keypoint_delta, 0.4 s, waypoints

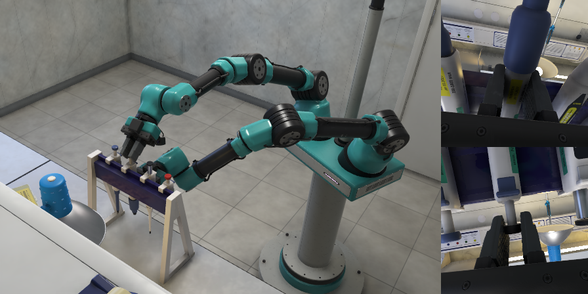R -229 779 1068, -37 57 -73, 89 0 -45, 18. L -227 917 1071, -58 0 -82, 82 -1 -58, 24. Camera 1118, 2 57 82, 100 -4 0

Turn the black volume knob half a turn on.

R498500501493500501514500493 L500500500481501513520500486
